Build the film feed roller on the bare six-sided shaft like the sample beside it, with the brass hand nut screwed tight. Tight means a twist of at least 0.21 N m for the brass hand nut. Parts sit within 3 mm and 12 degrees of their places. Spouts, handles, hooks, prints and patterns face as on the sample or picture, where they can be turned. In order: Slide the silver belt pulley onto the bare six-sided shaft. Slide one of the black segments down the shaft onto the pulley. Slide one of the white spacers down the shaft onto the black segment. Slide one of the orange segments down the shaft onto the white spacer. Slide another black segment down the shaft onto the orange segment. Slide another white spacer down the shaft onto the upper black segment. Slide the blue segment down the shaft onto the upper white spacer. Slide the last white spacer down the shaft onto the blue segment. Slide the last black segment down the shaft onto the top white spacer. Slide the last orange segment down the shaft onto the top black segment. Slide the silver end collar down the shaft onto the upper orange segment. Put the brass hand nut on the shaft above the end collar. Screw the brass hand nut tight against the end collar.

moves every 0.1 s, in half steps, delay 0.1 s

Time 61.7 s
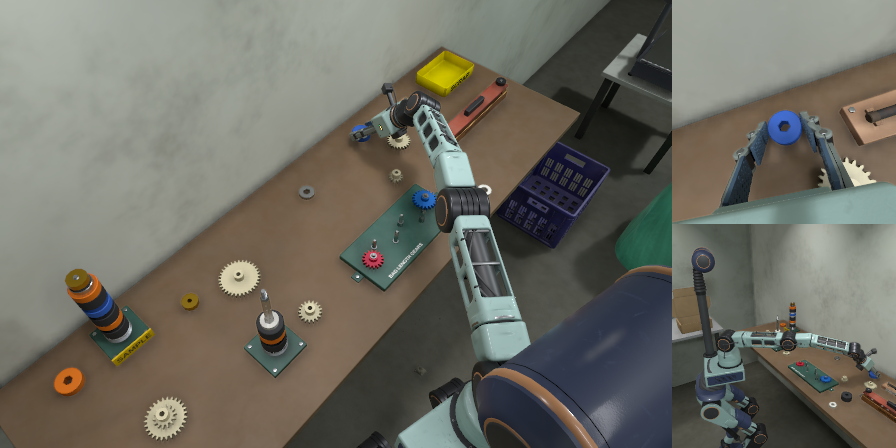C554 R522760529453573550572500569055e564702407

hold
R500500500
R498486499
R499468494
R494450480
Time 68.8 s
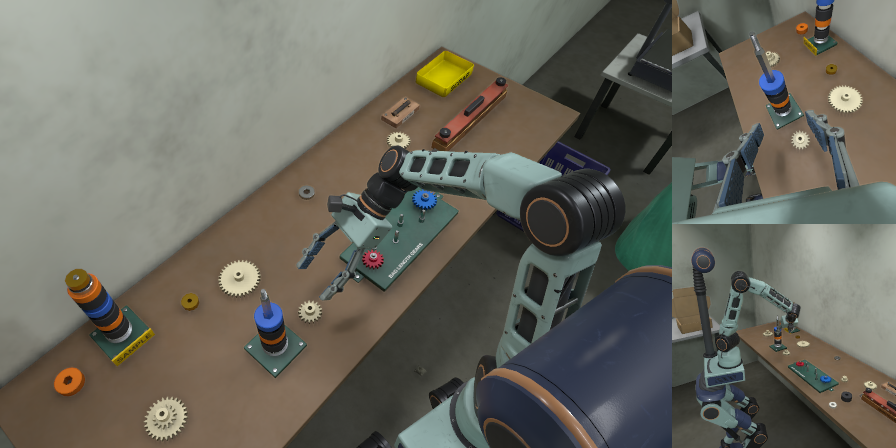C554 R494722381443574464446500584071e573623345

R588518570503528495500
R588518570502530494500
R588518570500532496500
R588518570503532495500
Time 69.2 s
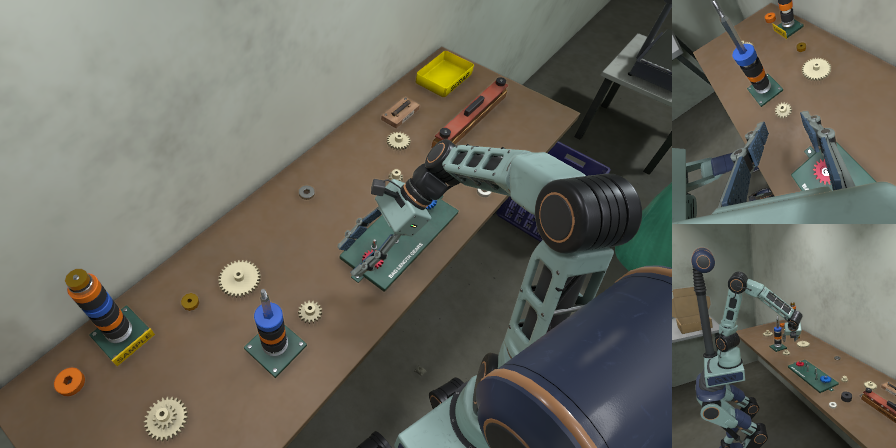C554 R513726397439576477465500594060e577623344

R587518569503532495500
R587518571500532496500
R587518569500530496500e532508517
R588518570502532494500
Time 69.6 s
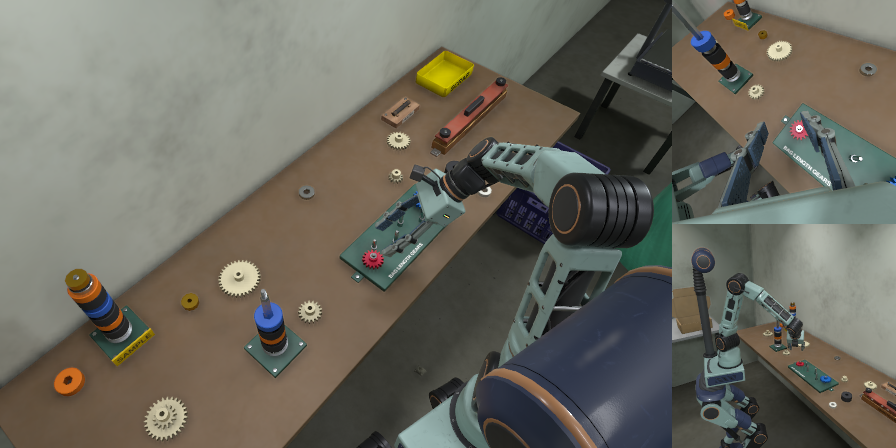C554 R532730412437577493488500599060e582624347

R588518570500532493500
R587518569499532494500
R588518570500532496500
R589518568500532496500
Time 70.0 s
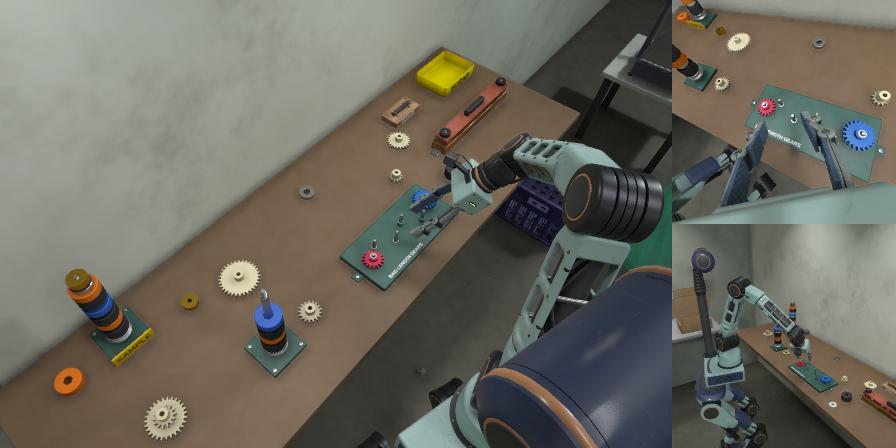C554 R551733427440580507512501599060e589627351

R588518570500532496500
R587518569500532496500
R588516567499532494500
R588516567499530494500
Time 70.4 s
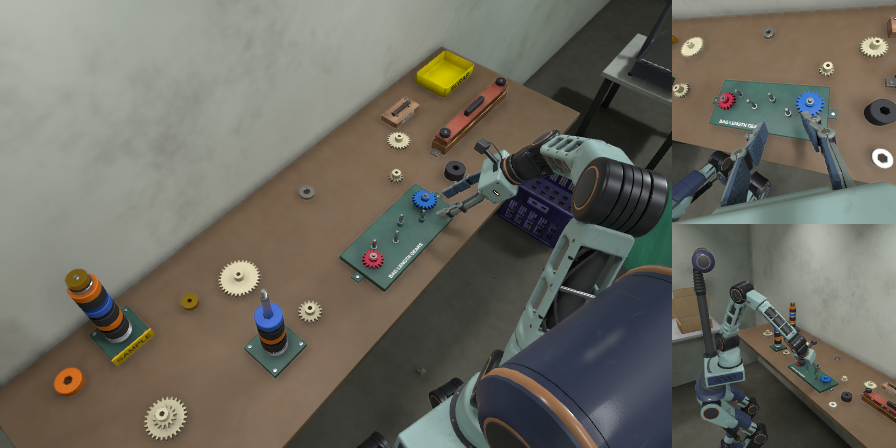C554 R571737442445581521536500593060e595631357

R587518569500530496500
R588518570500526496500
R585518568499522497500
R582522566499516497500
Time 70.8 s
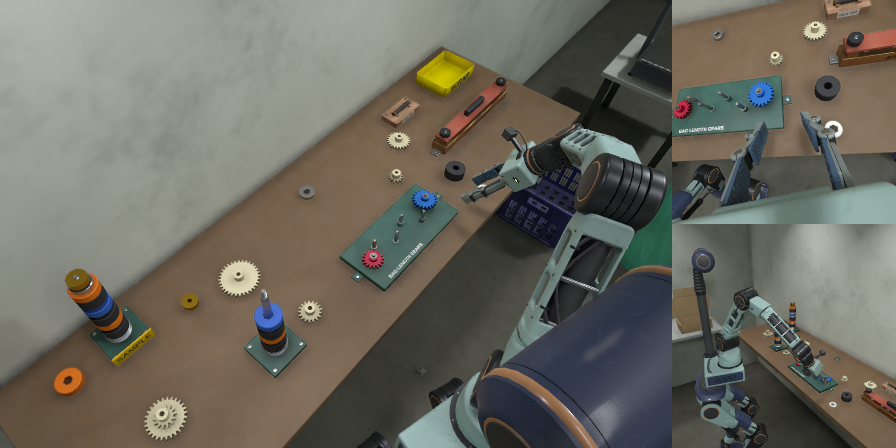C554 R590741457453583530555500584060e600638365

R574528559499510497500
R552530542501506498500
R527530521
R510516506
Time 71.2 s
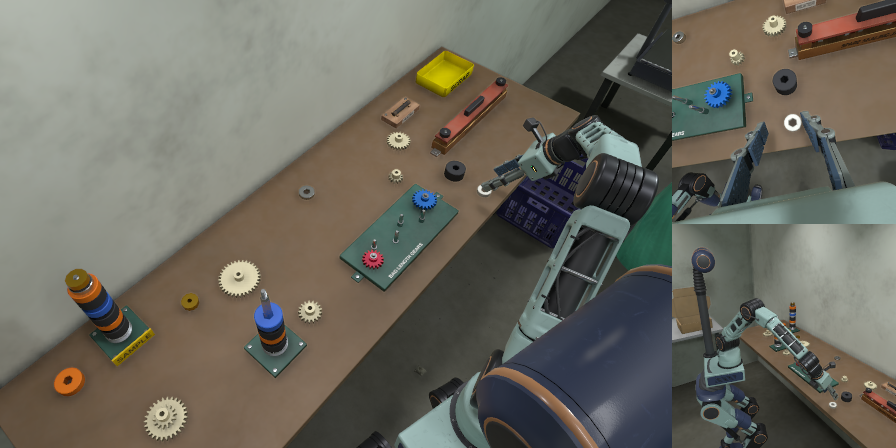C554 R606747470457584533562501579060e607648375

hold
hold
hold
hold
